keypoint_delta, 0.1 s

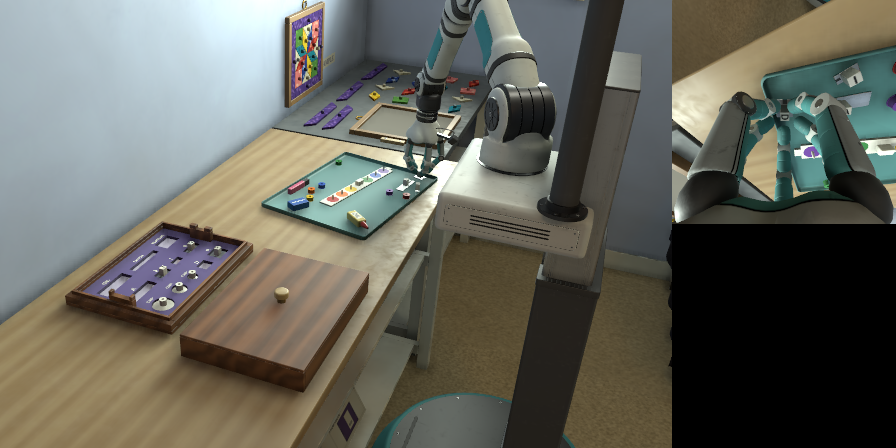R 281 831 1897, 0 100 0, -99 0 14, 26, tips 0 -20 146, 20 -7 146, 13 17 146, -13 17 146, -20 -7 147. Base. Camera 866, 2 48 88, 100 -4 0

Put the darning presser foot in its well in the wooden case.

R500503500504500500495500501t500499500i500500500m500500500r500500500l500500500 B500500500
